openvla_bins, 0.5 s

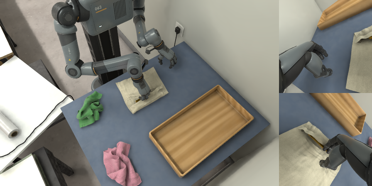R 13 -11 1264, -20 24 95, 61 79 -8, 34, tips 17 22 123, 26 72 125, 6 72 125, -15 72 121. L 169 -182 1354, 2 50 86, -93 -31 20, 45, tips 17 -16 123, 26 -77 125, 6 -78 125, -15 -78 121. Base. Camera 1938, -1 -50 -87

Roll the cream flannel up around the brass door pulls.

126 129 135 128 128 128 88 128 128 128 128 128 128 128 128 128 128 128 128 128 128 128 128 128 128 121 128 128 128 128 128 128 128 128 128 128 128 128 128 128 128
